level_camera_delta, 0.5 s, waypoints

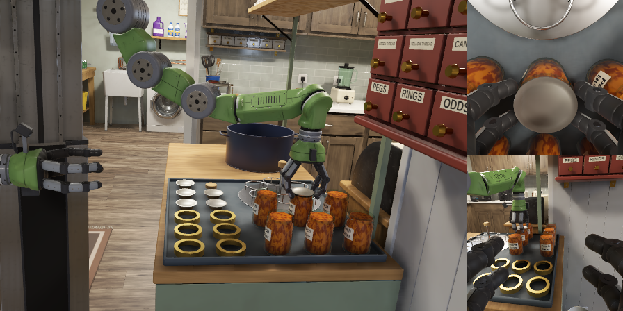R -263 253 755, 96 0 28, 28 0 -96, 81, tips 18 -49 147, 18 48 147, -18 48 147, -18 -48 147. L 219 377 1033, 0 100 0, 99 0 14, 55, tips 19 36 147, 18 -35 146, -18 -36 147, -18 36 147. Base. Camera 485, 2 27 96, 100 -7 0

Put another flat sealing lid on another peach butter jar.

R500500500500500500499t500500500i500500500m500500500r500500500 L500497500500500500511t500506500i500495500m500495500r500506500 B500500500
